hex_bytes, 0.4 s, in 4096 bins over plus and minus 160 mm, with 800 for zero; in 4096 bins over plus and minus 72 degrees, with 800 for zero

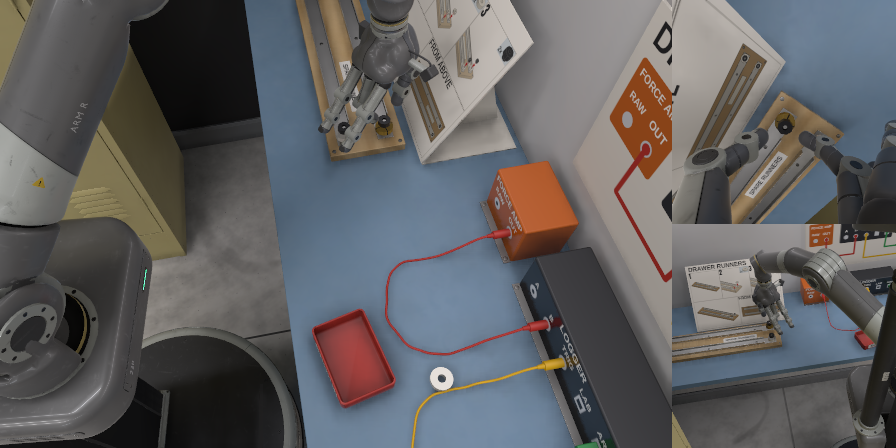R 58 732 698, 0 100 0, -75 0 -66, 40, tips 0 -33 175, 30 125 157, 0 30 178, -30 122 159. Camera 820, -4 86 51, 100 5 0

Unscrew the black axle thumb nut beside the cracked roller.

81D81989D800800800D5C8008797E88007DE82780073E7D28007D781C
